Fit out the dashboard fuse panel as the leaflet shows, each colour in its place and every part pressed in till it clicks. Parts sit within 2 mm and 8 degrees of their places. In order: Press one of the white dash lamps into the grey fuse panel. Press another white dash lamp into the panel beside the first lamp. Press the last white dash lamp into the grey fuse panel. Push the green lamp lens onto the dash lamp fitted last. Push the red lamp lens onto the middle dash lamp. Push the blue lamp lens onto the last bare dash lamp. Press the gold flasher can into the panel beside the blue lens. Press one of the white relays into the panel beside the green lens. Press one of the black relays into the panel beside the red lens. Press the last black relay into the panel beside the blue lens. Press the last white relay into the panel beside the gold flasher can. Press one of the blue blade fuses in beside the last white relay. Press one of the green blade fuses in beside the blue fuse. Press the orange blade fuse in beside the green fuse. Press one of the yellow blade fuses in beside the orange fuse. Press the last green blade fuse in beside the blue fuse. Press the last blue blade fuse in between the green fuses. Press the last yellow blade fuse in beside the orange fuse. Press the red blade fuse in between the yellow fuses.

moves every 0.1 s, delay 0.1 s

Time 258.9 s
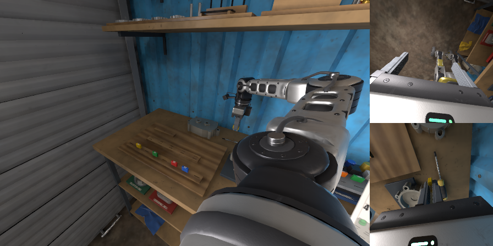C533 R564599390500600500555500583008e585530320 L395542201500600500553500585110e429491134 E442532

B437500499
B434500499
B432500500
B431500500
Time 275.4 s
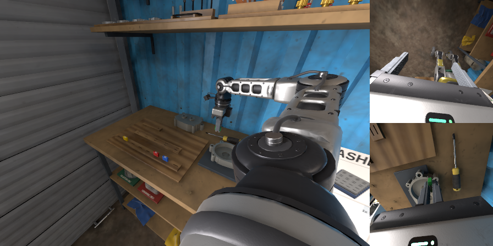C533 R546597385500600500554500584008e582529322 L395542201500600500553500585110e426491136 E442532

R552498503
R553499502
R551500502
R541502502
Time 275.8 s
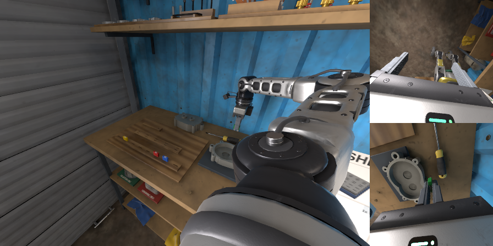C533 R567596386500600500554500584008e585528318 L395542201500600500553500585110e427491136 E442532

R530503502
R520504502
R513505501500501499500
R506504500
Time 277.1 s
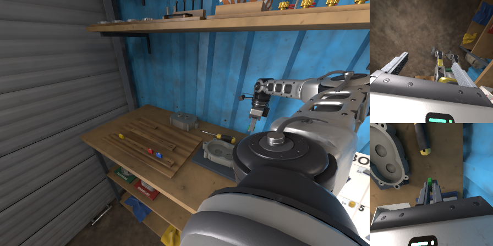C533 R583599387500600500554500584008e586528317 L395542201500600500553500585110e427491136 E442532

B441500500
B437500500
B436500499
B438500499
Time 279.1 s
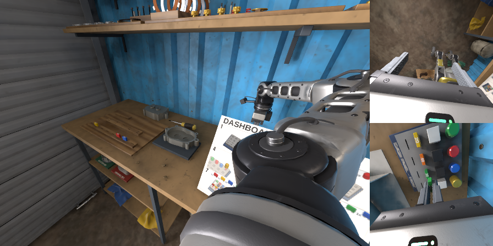C533 R583601379500600500554500584008e589527312 L395542201500600500553500585110e427491136 E442532

R504515465
R502516478e508503483
R501515491e503505495
R500511498e500503501
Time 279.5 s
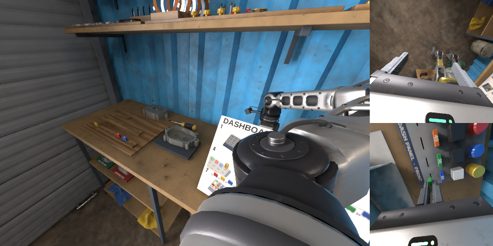C533 R585608367500600500554500584008e594525301 L395542201500600500553500585110e426491136 E442532

R500505500
R500501500
hold
hold
hold
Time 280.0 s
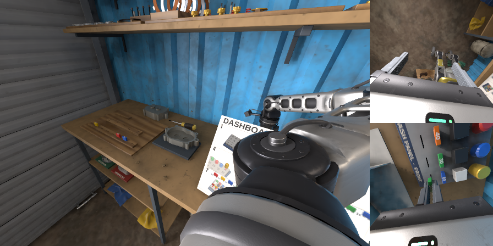C533 R585609367500600500554500584008e594526301 L395542201500600500553500585110e427491136 E442532

hold
hold
R499500501
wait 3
R501506499
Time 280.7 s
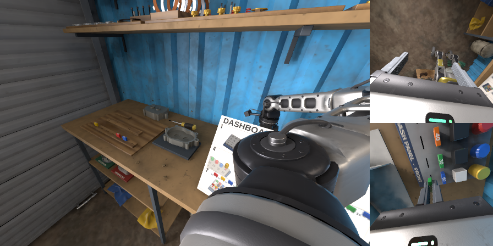C533 R585609367500600500554500584008e594526301 L395542201500600500553500585110e427491136 E442532

R502512499
R501512500
R500509500
R500509500
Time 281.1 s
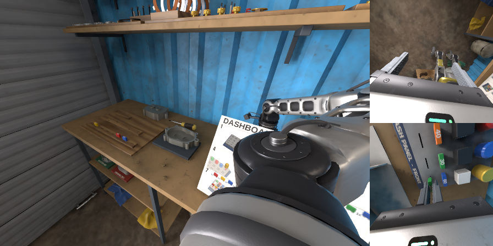C533 R585614367500600500554500584008e594527303 L395542201500600500553500585110e427491136 E442532

R500510500
R500512500
R500513500
R500511500
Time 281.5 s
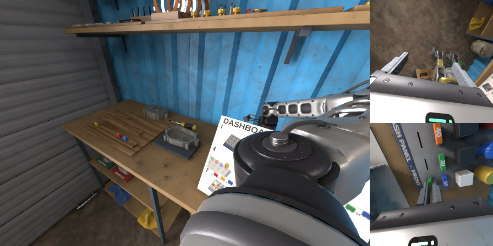C533 R585616367500600500554500584008e594528304 L395542201500600500553500585110e427491137 E442532

hold
R500504500
R500500499
R500499499
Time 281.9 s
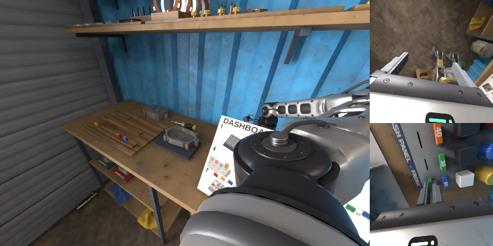C533 R585616367500600500554500584008e594528304 L395542201500600500553500585110e427491136 E442532

hold
hold
R500499500500500500510
R500499500500500500508
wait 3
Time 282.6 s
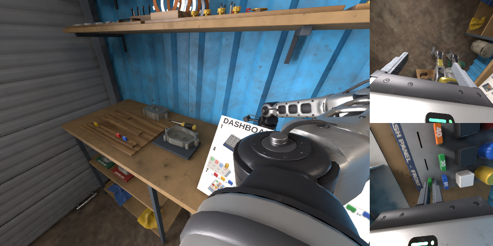C533 R585616367500600500554500584008e594527303 L395542201500600500553500585110e427491136 E442532

hold
R500496500
R500490500e502499495
R499481502
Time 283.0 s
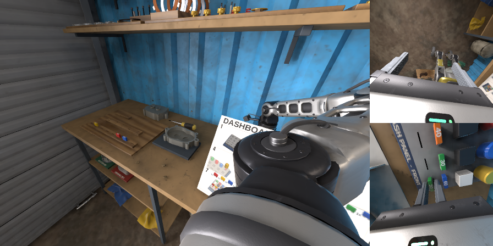C533 R585614367500600500554500584016e594527302 L395542201500600500553500585110e427491136 E442532

R498472507
R491471518500500500505
R481478532
R470487537e483506534
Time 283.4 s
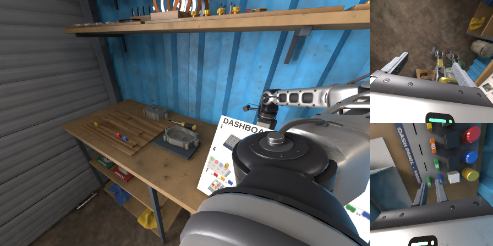C533 R581602375500600501554500584021e591525307 L395542201500600500553500585110e426491136 E442532

R460492533e481508534
R454493527e481508530
R451494522e480507528
R450496519500500500500e479507526
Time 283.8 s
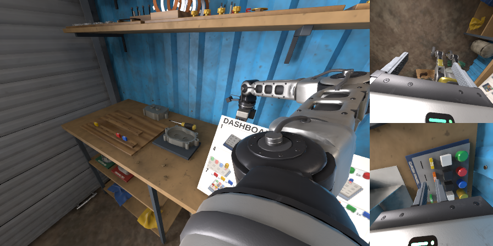C533 R564599386500600500554500584021e585527317 L395542201500600500553500585110e427491136 E442532

R450498518e477510526
R449498517e475511525
R448497516e473512524
R448498514
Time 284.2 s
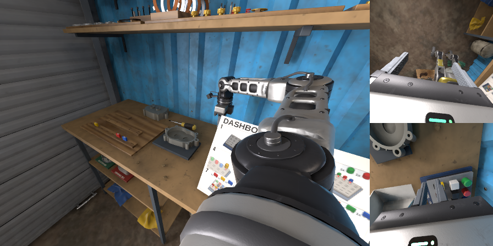C533 R539598395500600500554500584021e572533332 L395542201500600500553500585110e427491136 E442532

R447499512
R447500508
R446499505
R446499501
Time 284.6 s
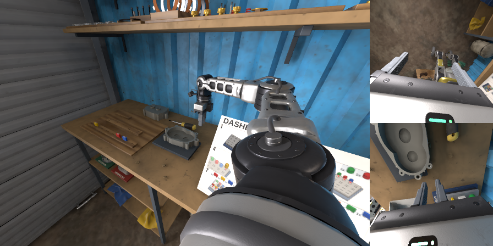C533 R516598399500600500554500584021e558538340 L395542201500600500553500585110e427491136 E442532

R447500497
R447500494
R447500490500499500500
R448501486
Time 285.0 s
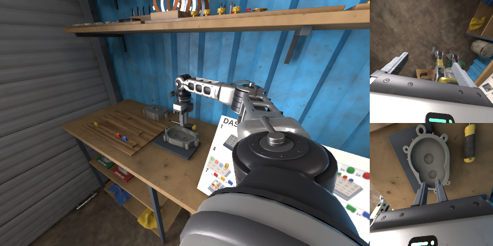C533 R495598397500600500554500584021e547541344 L395542201500600500553500585110e427491136 E442532

R449501483e470502505
R450501481
R450500480
R450501479
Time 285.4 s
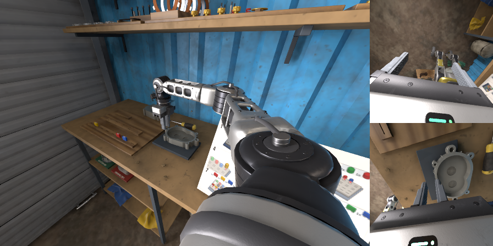C533 R470598388500600500554500584021e529543347 L395542201500600500553500585110e427491136 E442532

R451501478
R457501480
R467501485
R476501490
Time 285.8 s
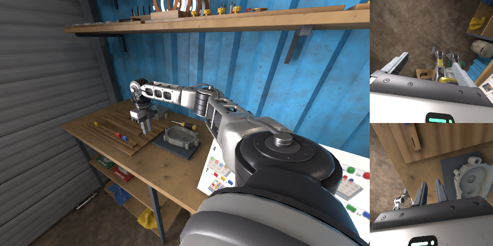C533 R452598380500600500554500584021e515545346 L395542201500600500553500585110e427491136 E442532

R483501493
R490501495
hold
R500500500
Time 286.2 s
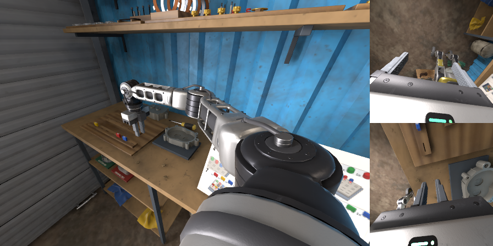C533 R447598378500600500554500584021e511545346 L395542201500600500553500585110e427491136 E442532

hold
hold
B505500500
B516500500
B532500501
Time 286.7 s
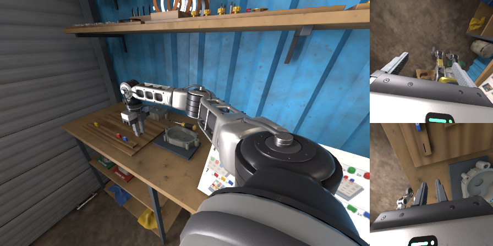C533 R446598378499600500554500584021e510545346 L395542201500600500553500585110e426491137 E442532

B545500501
B552500501
B553500501
B548500501
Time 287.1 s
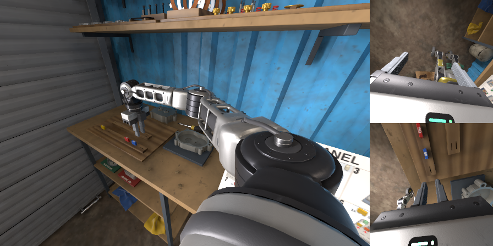C533 R447599378500600500554500584021e511545345 L395542201500600500553500585110e427491136 E442532

B536500500
B520500500
hold
hold
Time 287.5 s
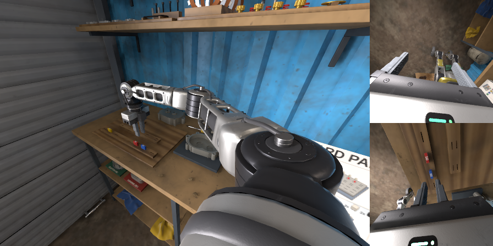C533 R447599378500600500554500584021e512545345 L395542201500600500553500585110e427491136 E442532

hold
hold
hold
hold
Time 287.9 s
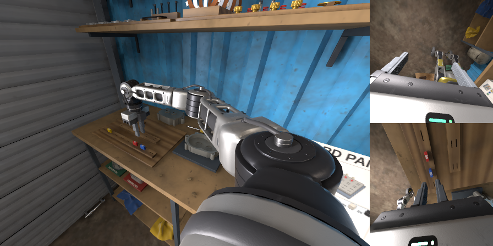C533 R447598378500600500554500584021e511545345 L395542201500600500553500585110e427491136 E442532

hold
R500506500
R499513500
R499524499
R499531499
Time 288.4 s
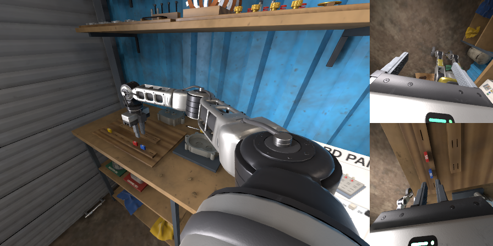C533 R446602378500600500554500584021e511547345 L395542201500600500553500585110e427491136 E442532

R500528500
R500519500
R500510500
R500505500
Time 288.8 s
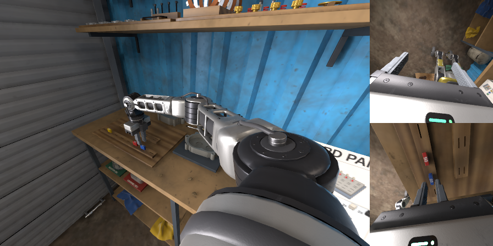C533 R446613378500600500554500584021e510551344 L395542201500600500553500585110e427491136 E442532

hold
hold
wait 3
R501500500
hold
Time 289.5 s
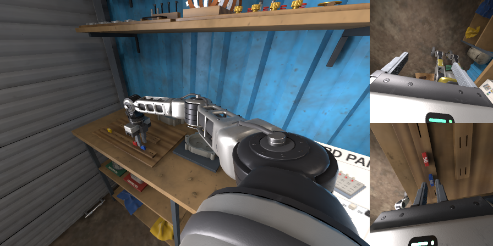C533 R446614378500600500554500584021e510551344 L395542201500600500553500585110e427491136 E442532

hold
hold
R500506500
R500513500
R500516500
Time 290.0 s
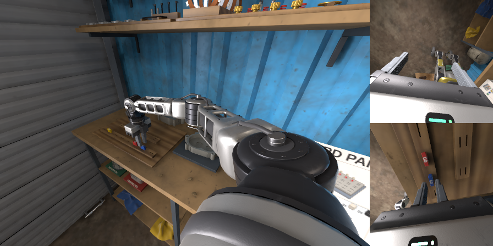C533 R447615378500600500554500584021e510552344 L395542201500600500553500585110e427491136 E442532

R500515500
R500510499
R500504500
R500501500
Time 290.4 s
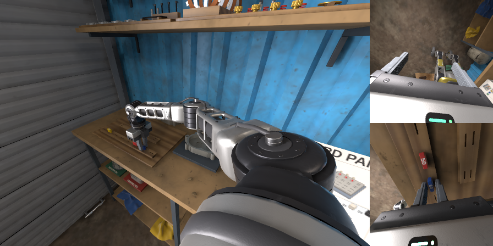C533 R447621378500600500554500584021e509554343 L395542201500600500553500585110e427491136 E442532

hold
R500500500500499500479
R500500500
R500500500500500500500
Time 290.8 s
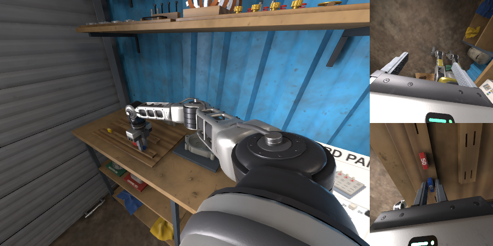C533 R447621378500600500553500585008e509554343 L395542201500600500553500585110e427491136 E442532

hold
R500499500
R500494500
R502487500
R513479501
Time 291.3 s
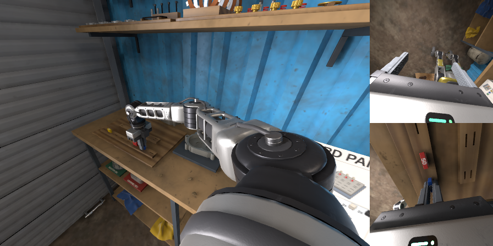C533 R447619378500600500553500585008e510553344 L395542201500600500553500585110e427491136 E442532

R527475501
R539477502
R547481502
R552485502
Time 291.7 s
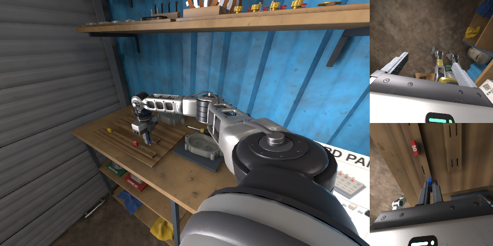C533 R457610378500600501553500585008e522549346 L395542201500600500553500585110e427491136 E442532

R553487503
R553488503
R553490502
R553491502
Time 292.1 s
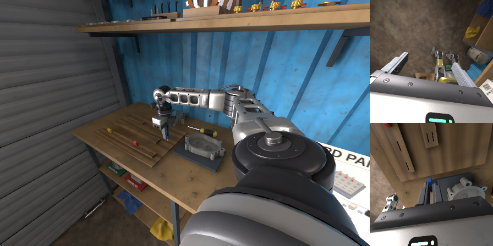C533 R480604379500600500553500585008e544544345 L395542201500600500553500585110e427491136 E442532

R553491503500501500500
R554492503
R554492503
R553493503
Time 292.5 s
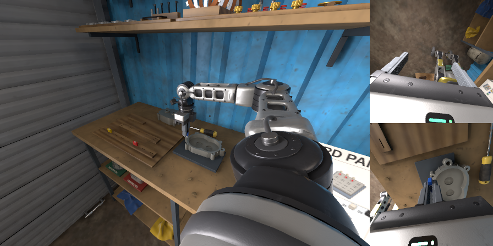C533 R506600380499600500554500584008e566535336 L395542201500600500553500585110e427491136 E442532

R553494503
R554495502e527489478
R555496502
R554496503
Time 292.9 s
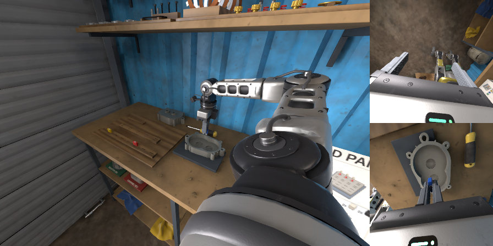C533 R527597381500600500554500584008e575530329 L395542201500600500553500585110e427491136 E442532

R554497503
R553498503
R552500503500501499500
R543502502
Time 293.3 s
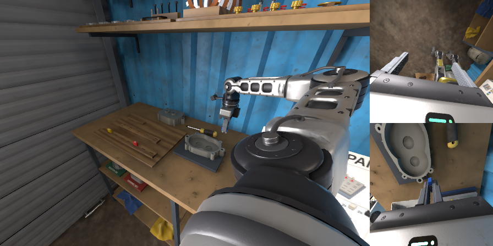C533 R554596382499600500554500584008e585525318 L395542201500600500553500585110e427491136 E442532

R531503501e506503493
R520504501e504505496
R513505501e501502500
R506504501
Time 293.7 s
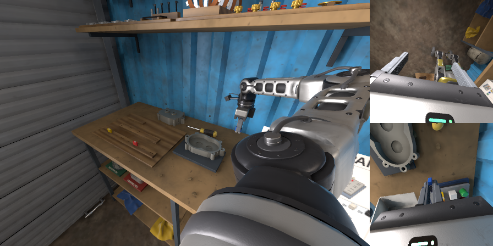C533 R566598383500600500554500584008e586526316 L395542201500600500553500585110e427491136 E442532

hold
hold
hold
R500500500 B495500500
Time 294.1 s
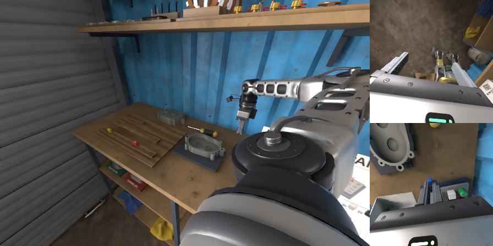C533 R567598383500600500554500584008e586526316 L395542201500600500553500585110e427491136 E442532

B483500500
B468500500
R503499498500500501500 B455500501
B449500501
